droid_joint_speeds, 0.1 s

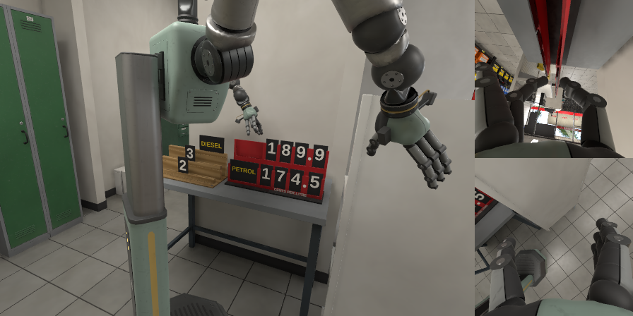R joints 17 142 -69 126 7 16 -158, 354 -563 382, 58 8 -81, 0 -100 -10, 126, tips 0 -75 145, 23 74 147, 0 74 147, -23 74 147. L joints 75 71 -80 106 -56 12 -19, 549 261 294, 25 -53 -81, 84 54 -9, 18, tips 0 19 145, 23 -97 134, 0 -17 146, -23 -101 131. Torso joints 890. Base. Camera -239 -831 529, 49 82 -28, 86 -50 4

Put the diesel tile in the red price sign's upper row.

[-0.01, -0.01, 0.01, -0.01, 0.00, 0.00, 0.00, 0.00, 0.000, 0.000, 0.000, 0.000, 0.000, 0.000, 0.000, 0.000, 0.000, 0.000, 0.000, 0.000, -0.51, 0.93, -0.04, 0.24, 0.95, 0.59, -0.53, 0.85, 0.000, 0.000, 0.000, 0.000, 0.000, 0.000, 0.000, 0.000, 0.000, 0.000, -0.005, -0.011, 0.000, 0.000, 0.000, 0.00]
